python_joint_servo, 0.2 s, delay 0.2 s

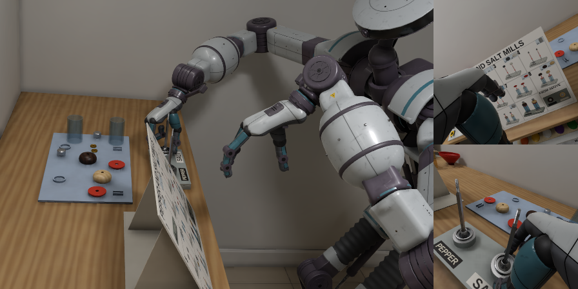R joints 107 79 -92 119 78 -36 37, 644 -297 43, -8 36 -93, 98 21 0, 29, tips 22 23 153, 22 90 155, 9 56 78. L joints 89 55 -36 140 62 -108 62, 563 211 252, 0 0 -100, -100 0 0, 119, tips 22 14 152, 30 -130 154, 6 -130 154. Torso joints 412. Base. Camera 1065 1231 809, -33 -85 -42, -94 30 13
right.servo_j([1.867, 1.379, -1.611, 2.069, 1.368, -0.637, 0.652])
right.gripper.move(0.029)
right.move_thumb(0.022, 0.023, 0.153)
right.move_index(0.022, 0.090, 0.155)
right.move_middle(0.009, 0.056, 0.078)
left.servo_j([1.549, 0.968, -0.625, 2.436, 1.087, -1.887, 1.089])
left.gripper.move(0.119)
left.move_thumb(0.022, 0.014, 0.152)
left.move_index(0.030, -0.130, 0.154)
left.move_middle(0.006, -0.130, 0.154)
torso.move(0.412)
base.move(0.000, 0.000, 0.000)

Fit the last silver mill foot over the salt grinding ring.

right.servo_j([1.860, 1.377, -1.613, 2.067, 1.359, -0.630, 0.655])
right.gripper.move(0.014)
right.move_thumb(0.024, 0.030, 0.152)
right.move_index(0.023, 0.083, 0.154)
